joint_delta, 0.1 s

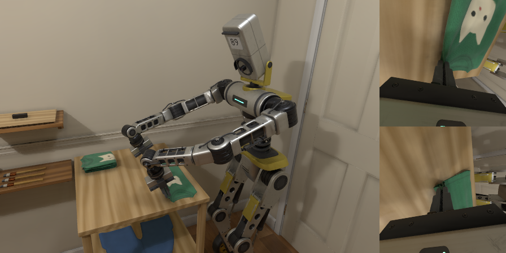R joints 61 21 -63 44 68 -112 110, 471 -249 825, -51 -5 -86, -86 3 51, 3. L joints 69 4 -87 43 90 -90 -53, 477 49 804, -36 -5 -93, -93 4 36, 3. Torso joints 430. Base. Camera 762 943 1488, -37 -86 -36, -92 39 2

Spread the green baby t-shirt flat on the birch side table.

R505486498468494517476497 L500496498495497499505497 B500500500
